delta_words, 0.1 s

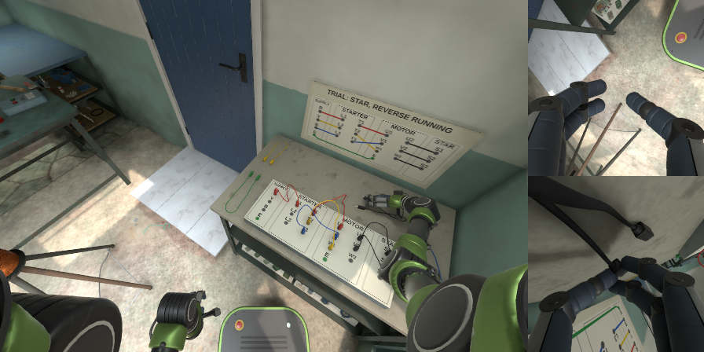R 493 841 508, -65 60 47, -74 -36 -57, 0, tips 0 -7 143, 12 14 147, -12 -3 141. L -222 855 86, -7 90 43, 16 44 -89, 21, tips 0 20 145, 12 -19 147, -12 -19 147. Base. Head 0 53. Camera 1660, 0 80 60, 100 0 0

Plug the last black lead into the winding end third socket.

R up 21 near 1 cw 1 tipright 1t500508497i500479491m500499499 L right 0 close 1t500500500i500500500m500499500 B500500500
